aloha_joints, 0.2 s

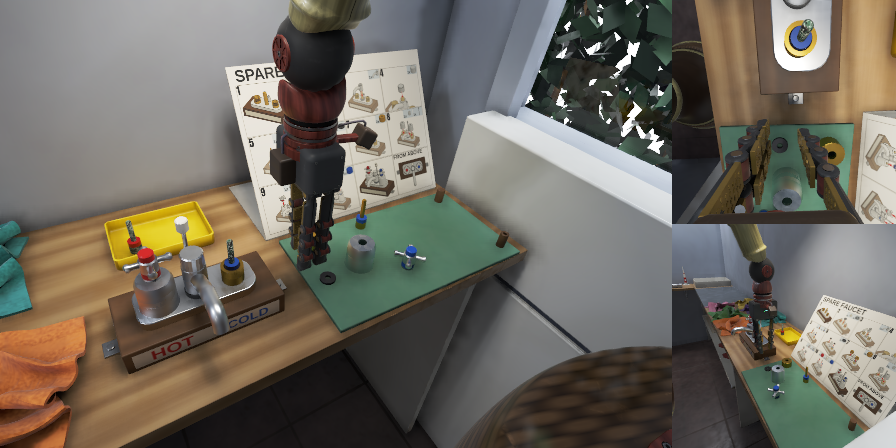R joints -22 19 43 95 -1 23 -88, 495 184 953, 1 0 -100, 93 36 1, 32. Torso joints 380. Camera 57 256 1350, 76 -20 -62, -19 -98 9
[-0.380, 0.323, 0.747, 1.658, -0.022, 0.398, -1.533, 0.24, 0.380]

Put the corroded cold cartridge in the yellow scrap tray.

[-0.458, 0.295, 0.713, 1.656, -0.009, 0.466, -1.469, 0.18, 0.380]
